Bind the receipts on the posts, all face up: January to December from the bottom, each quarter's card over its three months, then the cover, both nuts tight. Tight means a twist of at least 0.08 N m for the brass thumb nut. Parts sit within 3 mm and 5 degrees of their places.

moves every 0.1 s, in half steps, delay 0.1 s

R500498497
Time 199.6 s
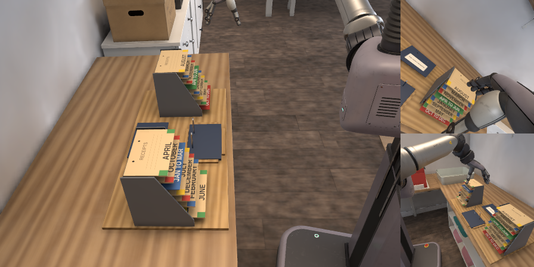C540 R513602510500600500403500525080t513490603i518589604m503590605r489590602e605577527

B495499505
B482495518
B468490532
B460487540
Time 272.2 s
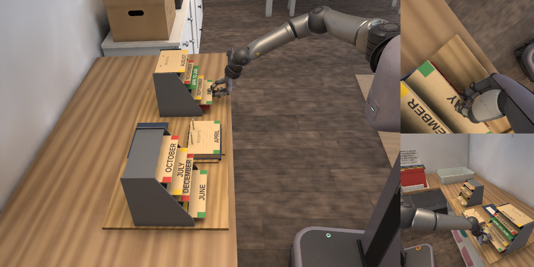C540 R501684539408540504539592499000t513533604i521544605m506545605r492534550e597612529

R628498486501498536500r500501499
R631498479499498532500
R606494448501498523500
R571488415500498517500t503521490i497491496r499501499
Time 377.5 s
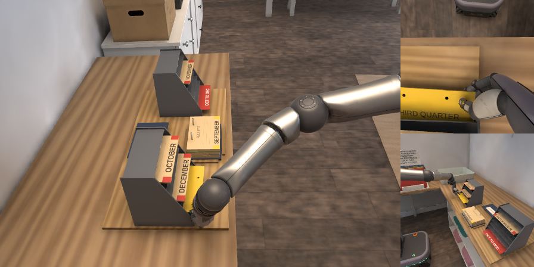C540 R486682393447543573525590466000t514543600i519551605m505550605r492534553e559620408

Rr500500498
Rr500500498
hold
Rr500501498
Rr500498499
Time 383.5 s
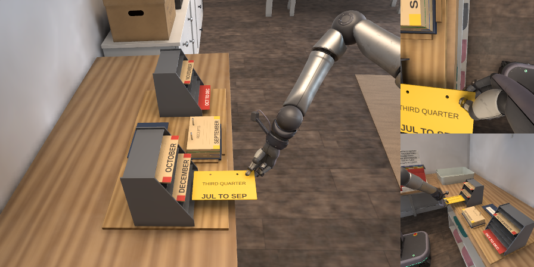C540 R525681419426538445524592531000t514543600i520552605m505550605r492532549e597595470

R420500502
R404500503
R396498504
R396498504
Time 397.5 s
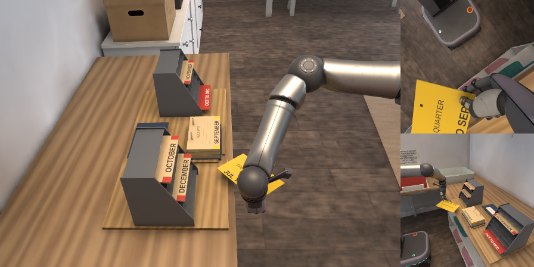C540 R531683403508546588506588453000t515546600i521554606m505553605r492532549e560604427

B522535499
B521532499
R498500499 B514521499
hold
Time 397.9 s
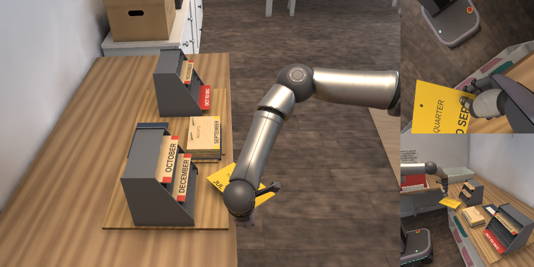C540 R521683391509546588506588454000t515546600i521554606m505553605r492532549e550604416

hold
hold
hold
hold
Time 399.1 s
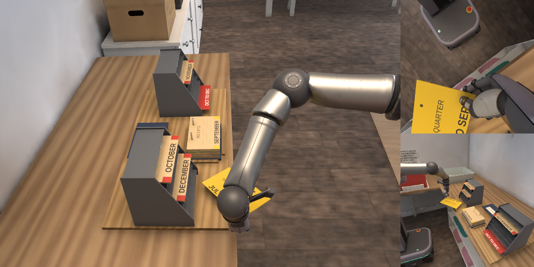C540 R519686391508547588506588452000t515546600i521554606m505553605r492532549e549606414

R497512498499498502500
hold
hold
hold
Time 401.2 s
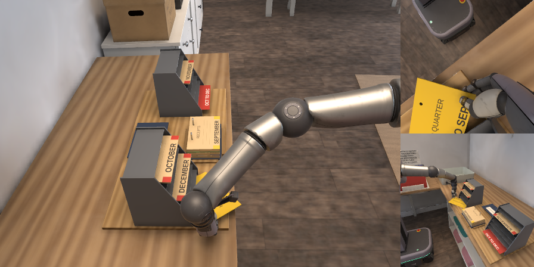C540 R499690391507548587506587452000t515546600i521554606m505553605r492532549e547616400

R502498501
hold
R500498503
hold
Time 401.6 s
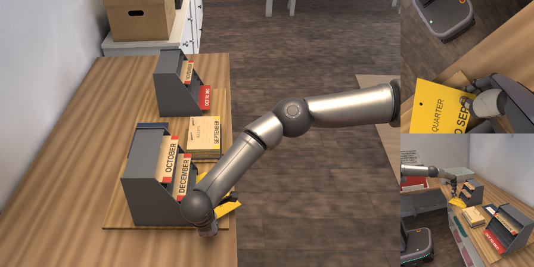C540 R499690391507548587506587452000t515546600i521554606m505553605r492532549e547616400

R498498499
R496498495
R490498490
R485498487
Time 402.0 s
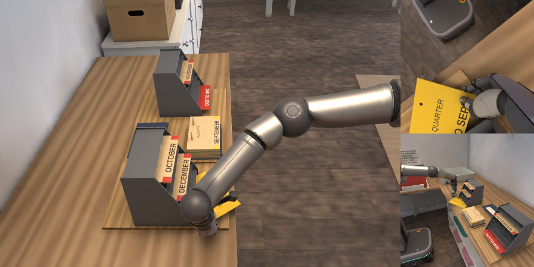C540 R498690391507548587506587452000t515546600i521554606m505553605r492532549e547616399

R483498483
R483498483
R488498489500494500500
R495498496500486500500
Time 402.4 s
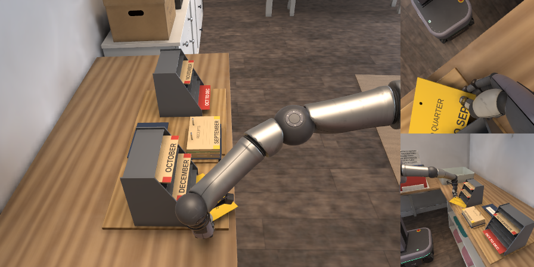C540 R496690390507548588506587452000t515546600i521554606m505553605r492532549e547618395

R499498504500480500500
R503498507500478500500
R505498511500474500500
R507498515500472500500
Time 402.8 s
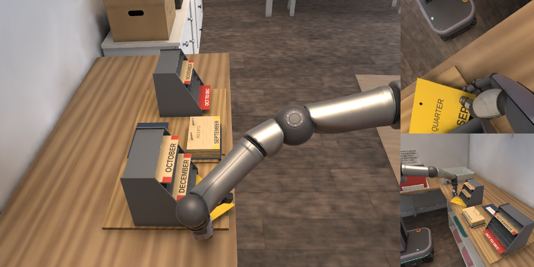C540 R495690389500548588511587452000t515546600i521554606m505553605r492532549e547617395

R509498519500468500500
R510498524500466500500
R510498534502462501500
R508500543502458501500
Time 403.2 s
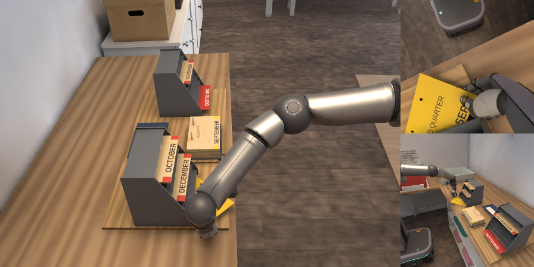C540 R495690391487548587517587454000t516547599i521554606m506553606r492532549e547613402

R509500553502456501500
R508500560502454501500
R508500560500454500500
R508500557500454500500
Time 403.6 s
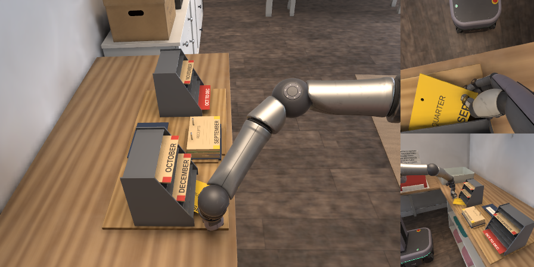C540 R496690397465548581528587460000t516549598i521556606m506555606r492532549e548608411

R499500556501454498500
R490500555503454500500
R483500554501454498500
R480500552500456500500
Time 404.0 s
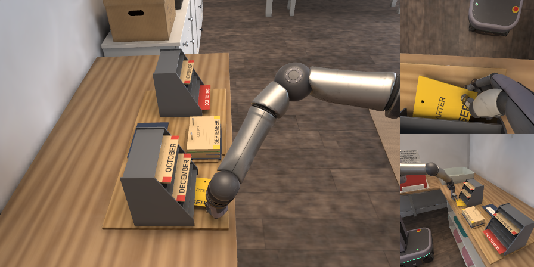C540 R495690405446548569537587469000t516549598i521556606m505555606r492532549e551605421

R479500539500462500500
R484500523500470500500
R490498510502476501500
R496498502500478500500
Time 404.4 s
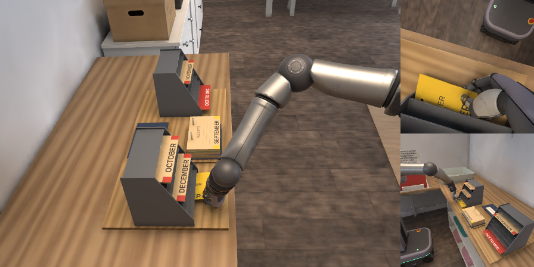C540 R492690412432548556544587477000t516549598i521556606m505554606r492532549e554603427

R500498500500478500500
R503498500500476500500
R503500500500474500500
R504500498500474500500
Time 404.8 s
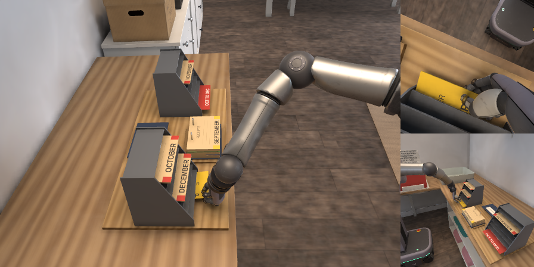C540 R491690412426548547546587483000t516549598i521556606m506554606r492532549e555602429

R503498500500472500500
R502498501500474500500
R500498500500480500500
hold
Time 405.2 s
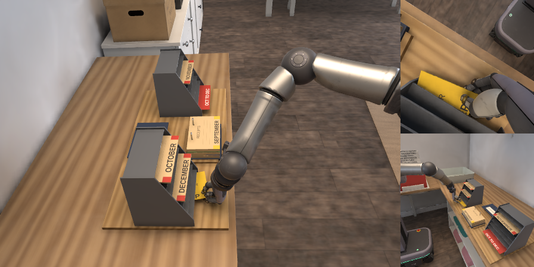C540 R491690412420548536548587490000t516549598i521556606m506554606r492532549e557601432

hold
hold
hold
R498500499499500502500
R496502499498498503500
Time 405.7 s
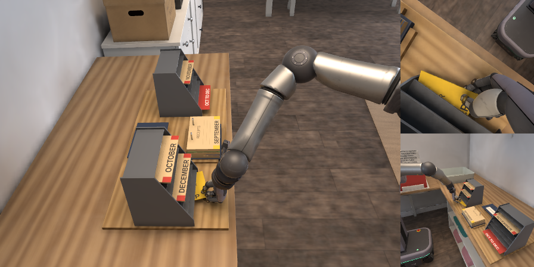C540 R491690412418548532548587492000t516549598i521556606m506554606r492532549e557601433

R496502499498496503500
R496502499499492502500
R496502499499488502500
R496502499500488500500
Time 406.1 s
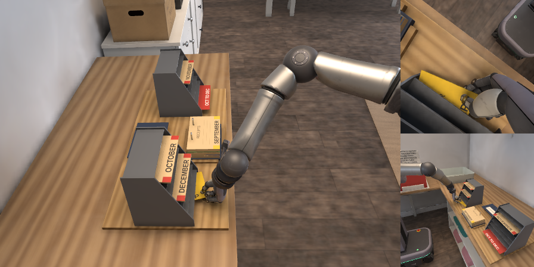C540 R490690412417548530547588492000t516549598i521556606m506554606r492532549e558601433

R497502500500486500500
R497502500500486500500
R500502500502486501500
R500502500502486501500m499492497
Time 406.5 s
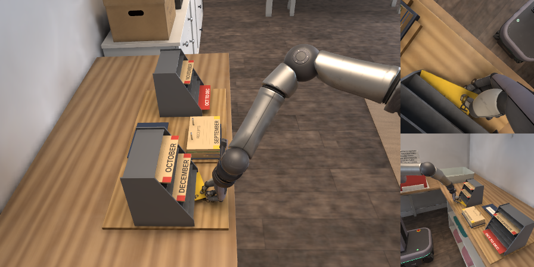C540 R490690412415548523548587495000t516549598i521556606m506554606r492532549e558601434

hold
hold
hold
R500502500500498500500
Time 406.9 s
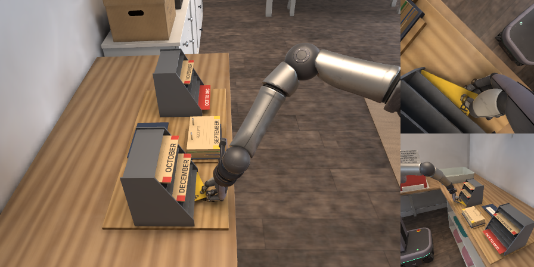C540 R490690412414547519548588498000t516549598i521556606m505554606r492532549e559600435

hold
hold
hold
R498502499500494500500
R499504502500490500500
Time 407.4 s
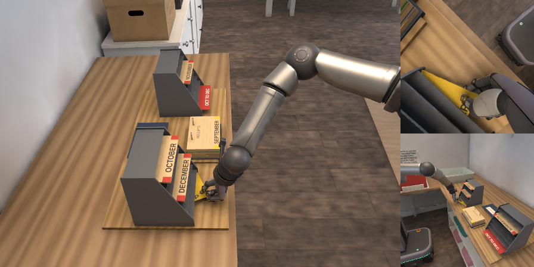C540 R490690412414548518548588498000t516549598i521556606m505554606r492532549e559600436

R504504501
R510504500
R516504502
R518502503
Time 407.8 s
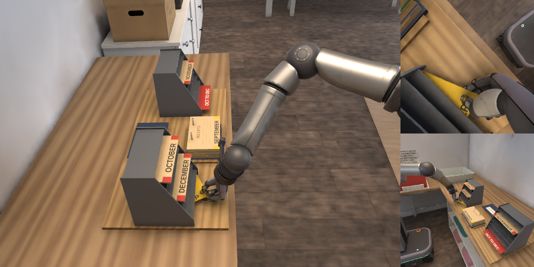C540 R490690412413547514548588500000t516548598i521556606m505554606r492532549e560600436

R513502502500502500500
R504502501
R498502499
R495502496
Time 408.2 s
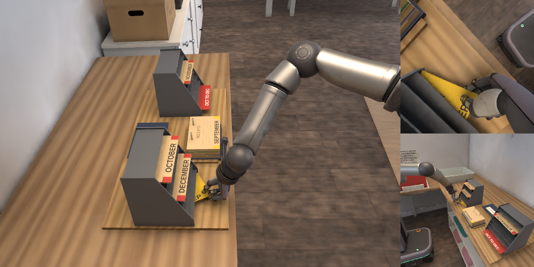C540 R492690412413547515548588499000t516548598i521556606m505553606r492532549e561600437

R491502499502498501500
R490502500502494501500
R502502501
R515504503
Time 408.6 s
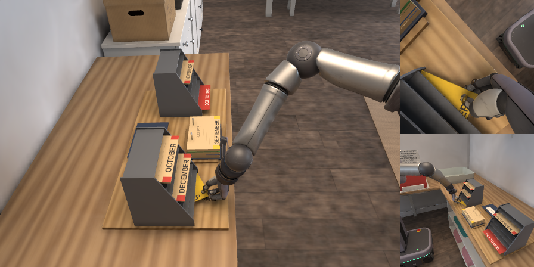C540 R491690412413547514548588500000t516549598i521556606m505554606r492532549e560600437

R515504503500500500500
R510502500501502498500
R500502497
R494502495
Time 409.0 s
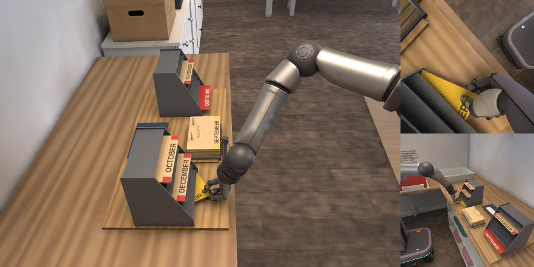C540 R492690412413547513548588500000t516548598i521556606m505553606r492532549e561600438

R488502496500496500500
R488502499500492500500
R502502501
R521502505
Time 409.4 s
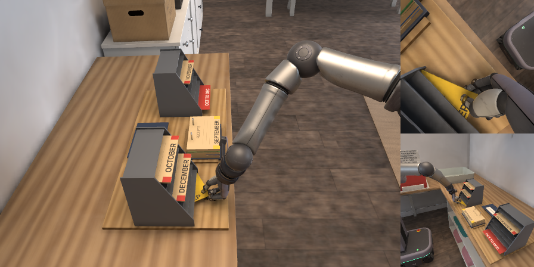C540 R491690412413548512548588501000t516549598i521556606m505554607r492532549e561600437

R530504507500496500500
R533502509
R521502505500500500500
R507502500
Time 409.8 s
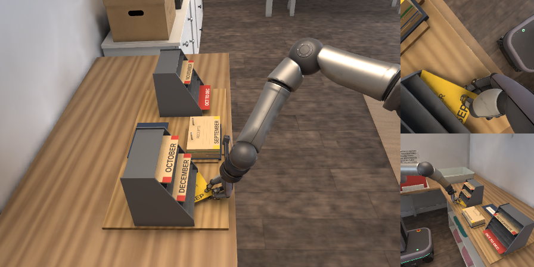C540 R494690413412547510548588502000t516548598i521556606m505553606r492532549e562599440

R487502493502502501500
R477502488
R471502492502494501500
R475502497500488500500
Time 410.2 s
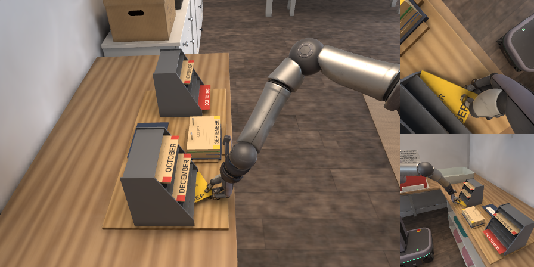C540 R494690413412547511548588502000t516549598i521556606m505554607r492532549e562599439

R499502502500490500500
R524502505
R539504511500496500500
R548502515500494500500
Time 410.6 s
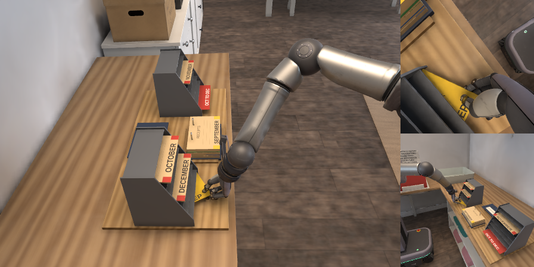C540 R493690412412547507547588504000t516548598i521556606m505554606r492532549e562599439

R542502518500494500500
R532502513
R516502504
R502502497501504498500
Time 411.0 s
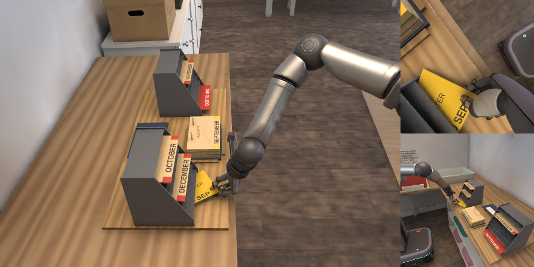C540 R498690415412547504547588505000t516548598i521556606m505553607r492532549e566598443

R484502488
R470502481
R463502483500494500500
R471502489500488500500
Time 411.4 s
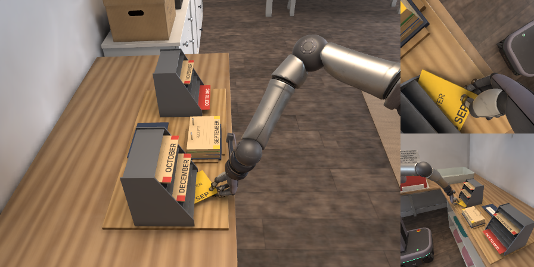C540 R496690414412548506548588505000t516548598i521556606m505554607r492532549e565598442

R496502499
R519502508502490501500
R534502515502492501500
R542502520500490500500
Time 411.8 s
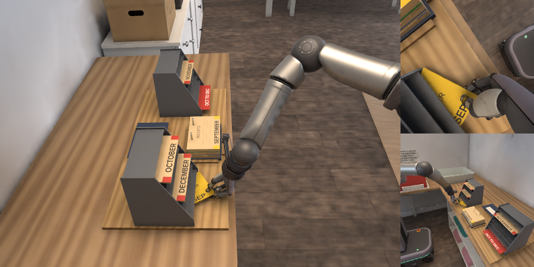C540 R495690413412547501547588508000t516548598i521556606m505554607r492532549e564598441

R536502516
hold
hold
hold
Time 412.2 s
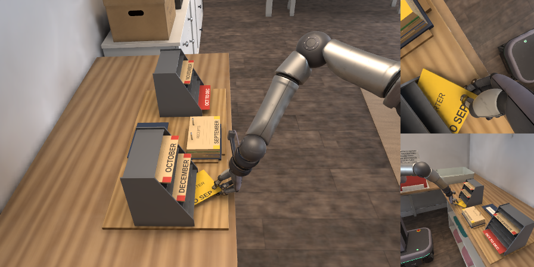C540 R500690416412547497547588509000t516548598i521556606m505554607r492532549e568597445

hold
R499502494503502502500
R493502490505504504500
R482502484505504504500
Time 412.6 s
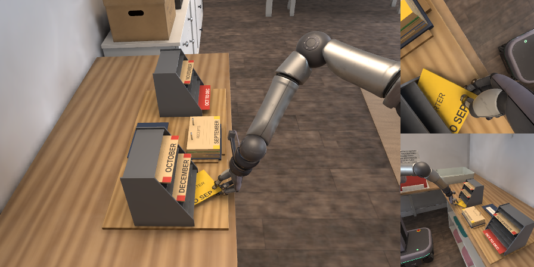C540 R500690415412547498546588509000t516548598i521556606m505554607r492532549e568597445

R472502480
R470502481502500501500
R478502486502496501500
R498502499500492500500
